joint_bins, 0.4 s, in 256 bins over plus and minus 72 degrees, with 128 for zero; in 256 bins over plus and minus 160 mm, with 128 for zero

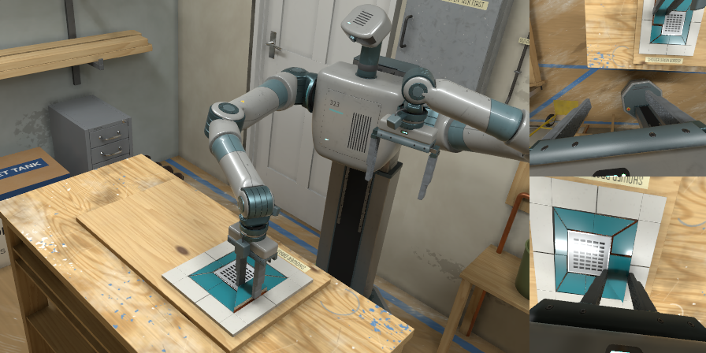R joints 92 1 -102 58 -82 81 -113, 720 42 54, 0 0 -100, 19 98 0, 47. L joints 120 54 -86 121 -60 104 -109, 444 275 328, 0 0 -100, 0 -100 0, 128. Torso joints 695. Camera 1594 582 974, -74 -44 -50, -55 83 8

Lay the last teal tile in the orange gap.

127 128 128 127 128 127 128 79 128 128 128 128 128 128 128 255 128
